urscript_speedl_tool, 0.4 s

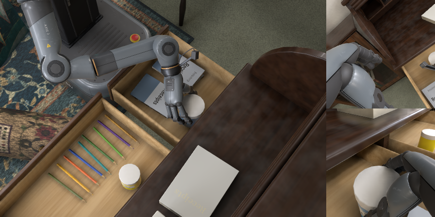R 80 1353 604, 53 82 -20, -34 -1 -94, 77, tips 18 0 124, 28 94 125, 6 94 125, -16 91 121. L 75 977 847, 0 100 0, -77 0 64, 96, tips 17 13 122, 29 -106 123, 6 -107 125, -18 -107 121. Camera 1417, -1 91 41, 100 1 0

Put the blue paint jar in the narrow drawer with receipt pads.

speedl(in_tool([0.002, 0.002, -0.010, 0.00, 0.00, 0.00]), a=5) # right
rq_move(0) # right
set_thumb([0.000, -0.036, -0.006]) # right
set_index([0.003, 0.032, -0.005]) # right
set_middle([0.000, 0.034, 0.000]) # right
set_ring([-0.003, 0.030, 0.000]) # right
speedl(in_tool([0.000, 0.000, 0.000, 0.00, 0.00, 0.00]), a=5) # left
rq_move(0) # left
set_thumb([0.000, 0.000, 0.000]) # left
set_index([0.000, 0.000, 0.000]) # left
set_middle([0.000, 0.000, 0.000]) # left
set_ring([0.000, 0.000, 0.000]) # left
